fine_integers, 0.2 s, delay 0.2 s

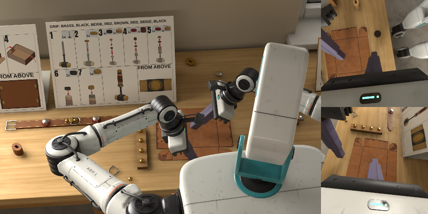R 535 37 45, 7 57 -82, 99 -12 0, 0. L 410 67 45, -3 -34 -94, -99 11 0, 0. Base. Camera -490 271 1407, 63 -7 -77, -14 -99 -2
53494,3691,4453,-19889,-17718,-6306,0,40976,6710,4549,19130,-21318,3388,0,0,0,0

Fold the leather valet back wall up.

53562,4218,2001,-19861,-17858,-6261,0,41202,6412,2393,19071,-21412,3260,0,-2,1,1
